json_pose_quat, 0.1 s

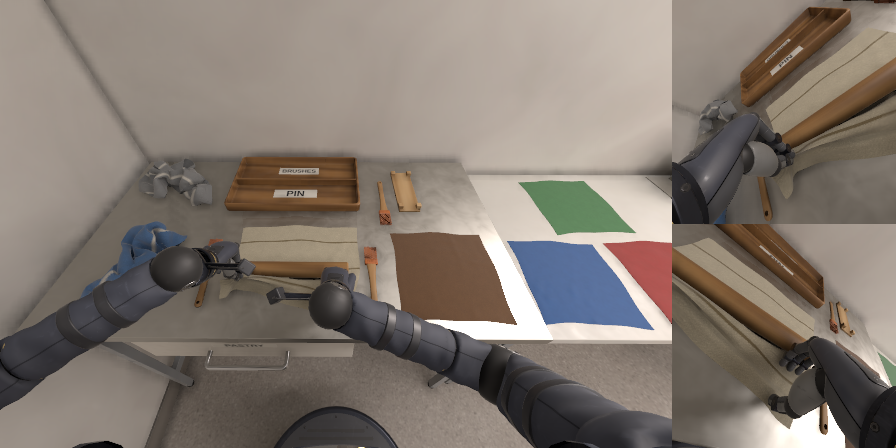R 416 14 877, 0 0 -100, 99 -10 0, 46, tips 15 16 124, 21 77 126, 4 77 126, -13 78 121, -27 80 109. L 457 242 918, 0 0 -100, -100 0 0, 0, tips 14 -41 125, 22 -46 124, 3 -50 126, -13 -47 122, -28 -49 109. Base. Head 0 49. Camera 128 0 1477, 66 0 -75, 0 -100 0
{"right": {"position": [0.416, 0.014, 0.877], "rotation": [0.000, -0.742, -0.671, -0.002], "gripper": 0.046, "thumb": [0.015, 0.016, 0.124], "index": [0.021, 0.077, 0.126], "middle": [0.004, 0.077, 0.126], "ring": [-0.013, 0.078, 0.121], "little": [-0.027, 0.080, 0.109]}, "left": {"position": [0.457, 0.242, 0.918], "rotation": [0.000, 0.708, -0.706, -0.001], "gripper": 0.000, "thumb": [0.014, -0.041, 0.125], "index": [0.022, -0.046, 0.124], "middle": [0.003, -0.050, 0.126], "ring": [-0.013, -0.047, 0.122], "little": [-0.028, -0.049, 0.109]}, "base": [0.000, 0.000, 0.000], "head": [0.000, 0.849]}

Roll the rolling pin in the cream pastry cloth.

{"right": {"position": [0.416, 0.014, 0.874], "gripper": 0.047, "index": [0.021, 0.078, 0.126], "ring": [-0.013, 0.077, 0.121], "little": [-0.028, 0.080, 0.110]}, "left": {"thumb": [0.019, -0.073, 0.109], "index": [0.019, -0.032, 0.117], "middle": [0.005, -0.038, 0.120]}}
